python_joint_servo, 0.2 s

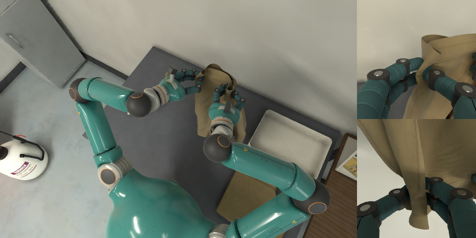R joints 142 58 -52 114 69 -94 -14, 488 -19 519, 89 28 -37, -26 96 11, 0, tips 0 -10 144, 12 6 146, -12 8 147. L joints 150 78 -64 120 -101 79 -18, 486 96 517, 89 -29 -36, -27 -96 11, 0, tips 0 12 145, 12 1 145, -12 -1 146. Torso joints 392. Base. Camera 127 -134 1170, 28 29 -92, 53 -84 -10
right.servo_j([2.483, 1.017, -0.900, 1.989, 1.206, -1.636, -0.238])
right.gripper.move(0.000)
right.move_thumb(0.000, -0.010, 0.144)
right.move_index(0.012, 0.006, 0.146)
right.move_middle(-0.012, 0.008, 0.147)
left.servo_j([2.617, 1.358, -1.117, 2.099, -1.758, 1.383, -0.314])
left.gripper.move(0.000)
left.move_thumb(0.000, 0.012, 0.145)
left.move_index(0.012, 0.001, 0.145)
left.move_middle(-0.012, -0.001, 0.146)
torso.move(0.392)
base.move(0.000, 0.000, 0.000)

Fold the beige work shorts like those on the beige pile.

right.servo_j([2.434, 1.072, -0.860, 2.022, 1.218, -1.539, -0.283])
right.move_thumb(0.000, 0.015, 0.128)
right.move_index(0.012, -0.017, 0.133)
right.move_middle(-0.012, -0.016, 0.133)
left.servo_j([2.570, 1.416, -1.084, 2.112, -1.730, 1.281, -0.373])
left.move_thumb(0.000, -0.019, 0.126)
left.move_index(0.012, 0.022, 0.133)
left.move_middle(-0.012, 0.020, 0.133)
